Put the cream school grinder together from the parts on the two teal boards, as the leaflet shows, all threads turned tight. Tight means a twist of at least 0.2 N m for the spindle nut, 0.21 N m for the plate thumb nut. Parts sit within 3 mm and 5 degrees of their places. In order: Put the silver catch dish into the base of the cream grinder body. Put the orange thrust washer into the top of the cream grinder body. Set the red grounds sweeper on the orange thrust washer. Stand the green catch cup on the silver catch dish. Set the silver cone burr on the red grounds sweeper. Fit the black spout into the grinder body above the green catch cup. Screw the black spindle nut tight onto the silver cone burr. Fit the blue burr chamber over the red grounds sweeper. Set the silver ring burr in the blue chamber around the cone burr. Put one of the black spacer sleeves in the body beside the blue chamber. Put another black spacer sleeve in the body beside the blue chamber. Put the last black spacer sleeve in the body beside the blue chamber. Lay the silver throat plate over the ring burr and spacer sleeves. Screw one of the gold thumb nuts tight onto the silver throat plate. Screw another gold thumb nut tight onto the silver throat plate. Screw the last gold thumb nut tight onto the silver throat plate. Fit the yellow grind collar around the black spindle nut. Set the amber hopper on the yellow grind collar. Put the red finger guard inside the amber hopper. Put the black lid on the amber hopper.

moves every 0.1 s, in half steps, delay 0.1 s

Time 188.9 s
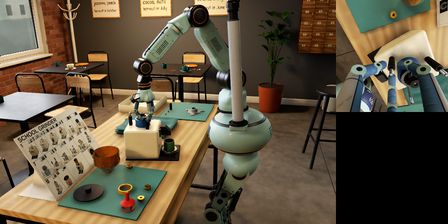C519 R474627607502600499458502591028t500478646i519511646m481511646e537512636

R508454558
R513464585
R515478599
R517492603
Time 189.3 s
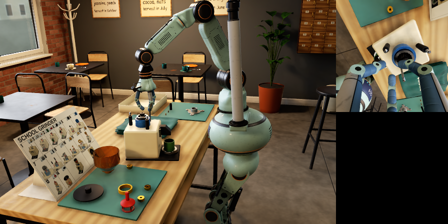C519 R476616621502600498458502591031t500476646i521512646m479512646e546506645

R518500607
R516508607
R516516605
R516520607
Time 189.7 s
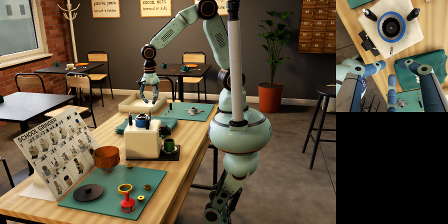C519 R480617644502600498458503591031t500476646i521512646m479512646e550504652

R516522607
R517524603
R516526603
R516528603
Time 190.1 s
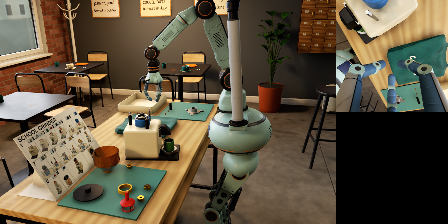C519 R483622668502600498458503591031t500476646i521512646m479512646e549505658

R516530603
R516532603
R516532603
R516532603
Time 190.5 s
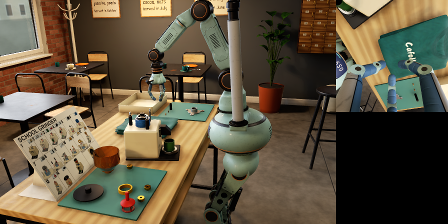C519 R487629690502600498458503591031t500476646i521512646m479512646e545508667

R515532601
R516532603
R516532603
R516532603504500501500
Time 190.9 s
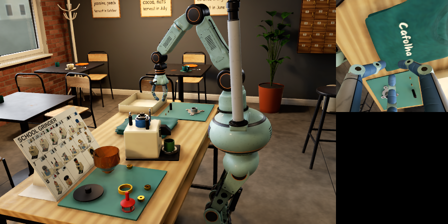C519 R491635713502600498458503591031t500476646i521512646m479512646e541513679

R516532603
R516532603
R516532603
R515532601
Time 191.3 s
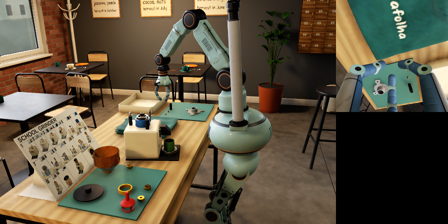C519 R494643736501600499458501591031t500476646i521512646m479512646e538521692

R515530601
R515530601
R516532603
R516532603
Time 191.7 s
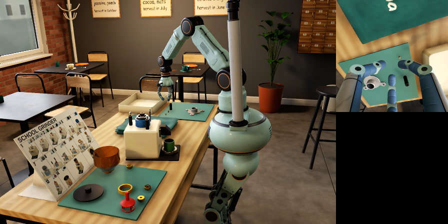C519 R498649758501600499458501591031t500476646i521512646m479512646e537532706

R515532601
R515530599
R514528591
R512524577
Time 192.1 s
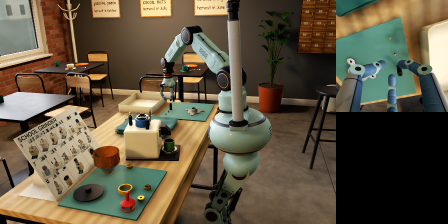C519 R501656780501600499458501591031t500476646i521512646m479512646e538547719

R509518553
R504510530
R502504512
hold
